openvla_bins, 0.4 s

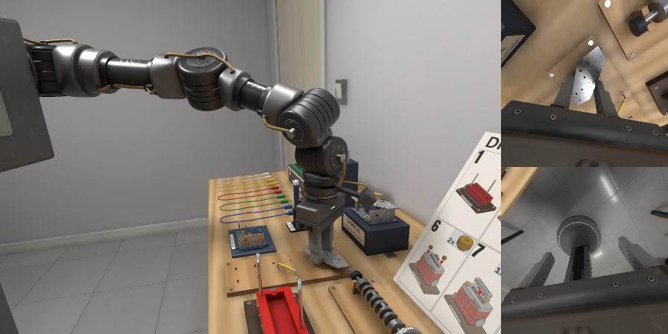R -310 24 227, 8 96 27, -31 28 -91, 110. L 146 176 590, 7 96 27, -68 25 -69, 34. Base. Camera 358, -8 -96 -27

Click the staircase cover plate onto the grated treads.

128 128 128 128 128 128 255 126 117 126 128 128 128 0 128 128 128
